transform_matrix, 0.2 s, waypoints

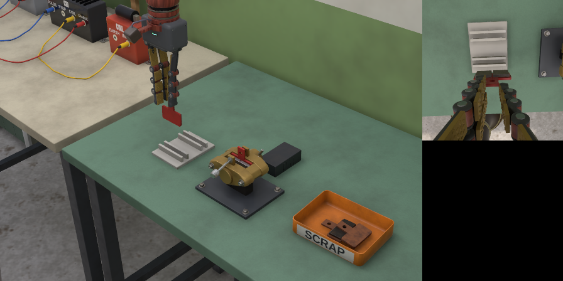R 621 63 1020, -5 -2 -100, 35 -94 0, 17. Camera 230 -1146 1752, 31 77 -56, 92 -40 -4
matrix: 0.934 0.353 -0.045 0.621 0.353 -0.935 -0.019 0.063 -0.049 0.002 -0.999 1.020; gripper: 0.017

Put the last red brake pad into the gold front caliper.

matrix: 0.935 0.353 -0.041 0.631 0.353 -0.935 -0.020 0.038 -0.045 0.004 -0.999 1.041; gripper: 0.000
